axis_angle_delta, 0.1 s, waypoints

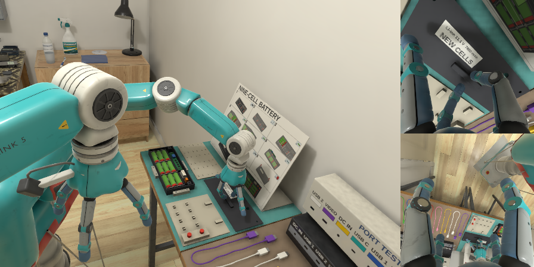R 345 -238 329, 0 0 -100, 0 100 0, 126, tips 0 -73 123, 72 0 123, 0 72 123, -72 0 123. L 612 153 33, -1 0 -100, 89 46 -1, 17, tips 0 16 123, 91 0 113, 0 -14 122, -94 0 110. Base. Camera 484 -544 699, 1 85 -53, 99 6 11

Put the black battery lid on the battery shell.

right position: -0.1 0.0 0.0
left position: 0.1 0.0 -1.6; rotation: -0.03 -0.91 -0.42 0.1; gripper: 2.0; thumb: 0.0 0.0 0.0; index: 0.3 0.0 -0.3; middle: 0.0 -0.2 0.1; ring: -0.3 0.0 -0.3
base: 0.0 0.0 0.0
